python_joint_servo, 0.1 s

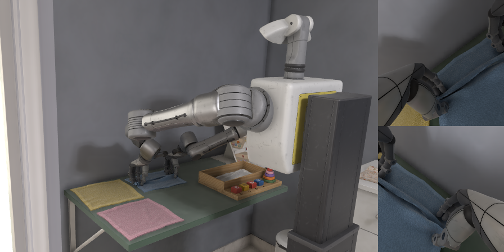R joints 61 25 -85 66 31 -50 80, 775 -78 18, 0 0 -100, 100 0 0, 39, tips 14 23 134, 25 78 136, 7 78 135, -11 76 131. L joints 68 29 -85 52 -129 40 -120, 777 114 17, 2 0 -100, -100 -1 -2, 23, tips 16 -35 133, 25 -73 135, 6 -76 135, -11 -71 131. Torso joints 787. Base. Camera -603 1005 669, 74 -64 -22, -65 -76 4
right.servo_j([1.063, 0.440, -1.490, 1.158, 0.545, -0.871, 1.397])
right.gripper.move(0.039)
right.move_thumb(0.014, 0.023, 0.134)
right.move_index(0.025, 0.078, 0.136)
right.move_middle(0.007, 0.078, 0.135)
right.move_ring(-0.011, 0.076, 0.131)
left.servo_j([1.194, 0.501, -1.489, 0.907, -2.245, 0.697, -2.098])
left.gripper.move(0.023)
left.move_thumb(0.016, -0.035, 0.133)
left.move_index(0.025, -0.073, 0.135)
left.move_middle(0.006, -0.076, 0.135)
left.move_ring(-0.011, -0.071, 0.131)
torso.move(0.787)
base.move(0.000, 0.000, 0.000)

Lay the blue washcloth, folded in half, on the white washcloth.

right.servo_j([1.062, 0.435, -1.493, 1.148, 0.547, -0.867, 1.394])
right.gripper.move(0.009)
right.move_thumb(0.016, 0.045, 0.129)
right.move_index(0.024, 0.066, 0.133)
right.move_middle(0.007, 0.071, 0.133)
right.move_ring(-0.011, 0.072, 0.131)
left.servo_j([1.187, 0.495, -1.489, 0.894, -2.236, 0.693, -2.109])
left.gripper.move(0.035)
left.move_thumb(0.014, -0.024, 0.134)
left.move_index(0.025, -0.076, 0.135)
left.move_middle(0.006, -0.076, 0.136)
left.move_ring(-0.011, -0.076, 0.131)
